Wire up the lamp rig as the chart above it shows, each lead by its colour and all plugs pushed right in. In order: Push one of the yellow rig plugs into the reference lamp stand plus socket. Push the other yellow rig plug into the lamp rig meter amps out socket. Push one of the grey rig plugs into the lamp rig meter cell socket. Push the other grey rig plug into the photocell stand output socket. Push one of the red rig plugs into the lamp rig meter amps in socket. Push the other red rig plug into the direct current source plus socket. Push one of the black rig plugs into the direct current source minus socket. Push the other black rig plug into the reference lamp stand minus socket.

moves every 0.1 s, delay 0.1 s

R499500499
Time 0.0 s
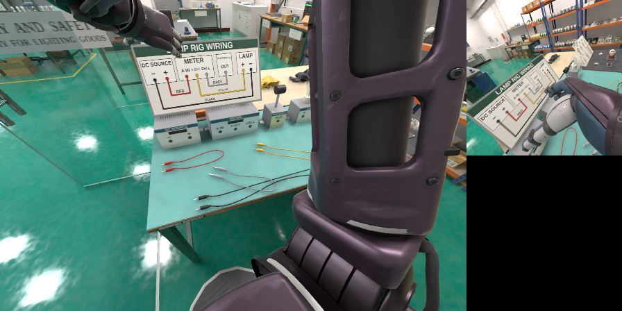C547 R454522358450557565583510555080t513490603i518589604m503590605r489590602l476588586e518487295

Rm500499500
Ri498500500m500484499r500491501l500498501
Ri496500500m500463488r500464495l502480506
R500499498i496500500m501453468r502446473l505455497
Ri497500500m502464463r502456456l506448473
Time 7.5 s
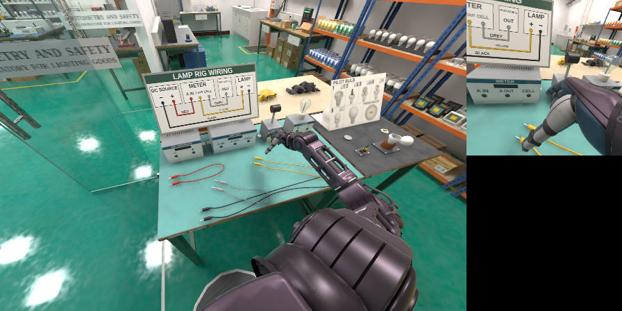C547 R540622380445582517517492598061t513489603i513589604m505537562r491534556l482532550e586597288

R510500494495503501500
R506500496497502500500
R502500498498501500500
hold
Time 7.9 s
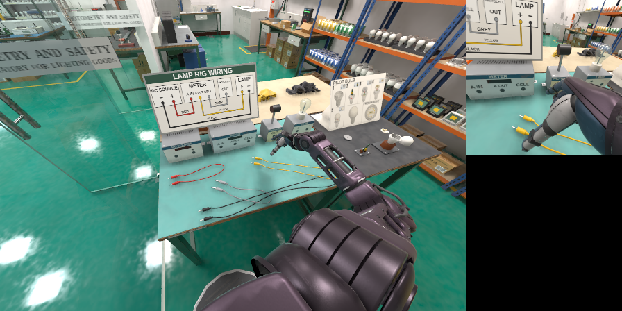C547 R545623377445582513522499598061t513489603i513589604m505537562r491534556l482532550e589595286

hold
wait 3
R498499499
hold
hold
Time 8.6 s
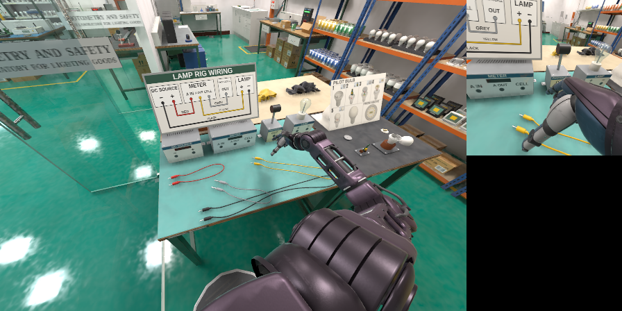C547 R545622377445582512522500598061t513489603i513589604m505537562r491534556l482532550e589595286

hold
R498510504t500507501i500493501
R497522510t500511498i500489497
R496535516t500512495i500486491
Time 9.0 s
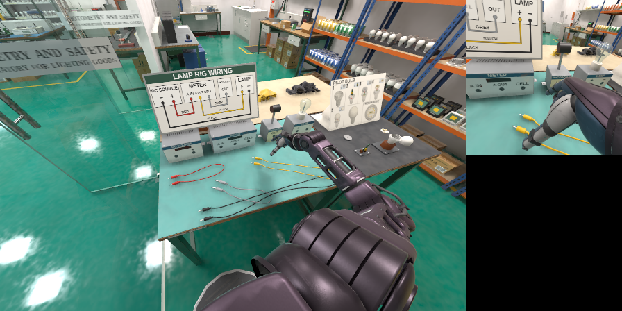C547 R544625378445582512522500598055t513493604i513584605m505537562r491534556l482532550e588595287

R495541519500500499500t500512489i500487487
R494545520t500511488i500490490
R494545519t501511491i501490495
R495537516t501510496i501490499
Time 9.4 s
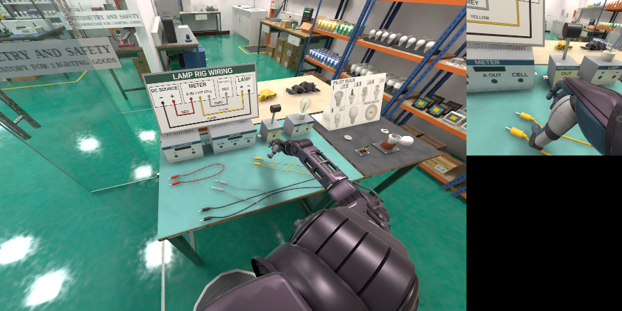C547 R543641386445583512522500598030t513509593i513567592m505537562r491534556l482532550e582599292

R496528511i500495500
R498515506i500496500
hold
hold
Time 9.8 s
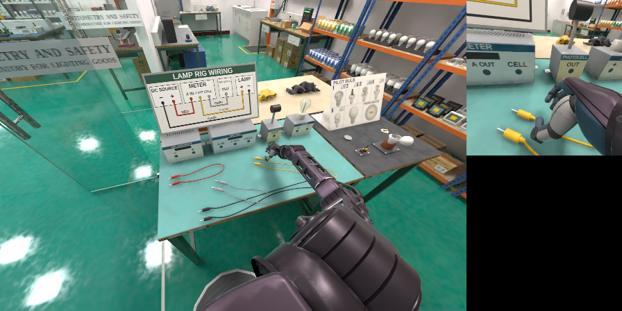C547 R542651390445583512522500598018t514517591i514560592m505537562r491534556l482532550e575603296

Rt500502500i500497500
hold
Rt500503500
Rt500501499i501498499
Rt500505498i501494497m500500498r500500498l501501499
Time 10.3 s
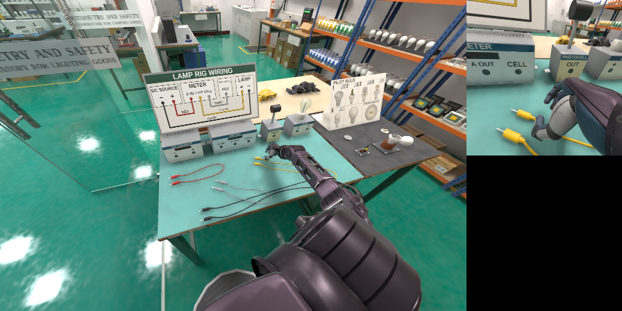C547 R542651390445583512522500598014t514520591i514557592m505537562r491534556l482532550e574603297

Rt500501499i500498499m501500500r500500499l501500500
Rt500505499i500496499m500500499r500500498l500500499
Rt500499501i499504502m500500501r500500501l500500501
Rt500499501
Rm500500501
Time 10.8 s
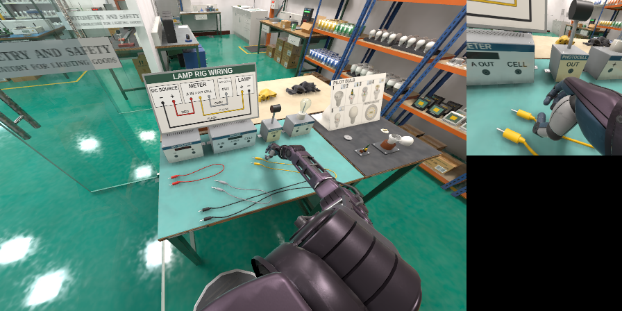C547 R542651390445583512522500598009t514523590i515554591m505537562r491533555l482533550e574603297

R495503501i500501500
R487510504
R482517506
R481522506500499501500
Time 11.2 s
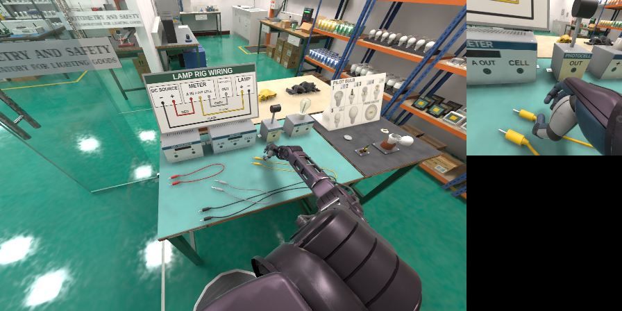C547 R539653391445583512522500598012t514522590i514557592m505537562r491534556l482533550e572604298

R487520504
R493516501
R497509499
hold
